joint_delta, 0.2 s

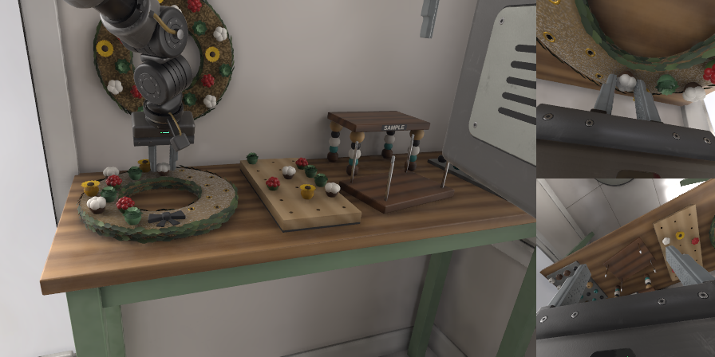R joints 144 -5 -131 104 -33 43 -159, 455 -15 335, 0 0 -100, 0 100 0, 110. L joints 88 49 -113 79 -48 -16 134, 647 464 50, 42 12 -90, -26 97 1, 27. Torso joints 743. Camera -119 323 328, 92 -10 -37, -8 -100 5

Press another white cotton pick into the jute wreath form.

R503502502504500499502500 L509503504508485504503492
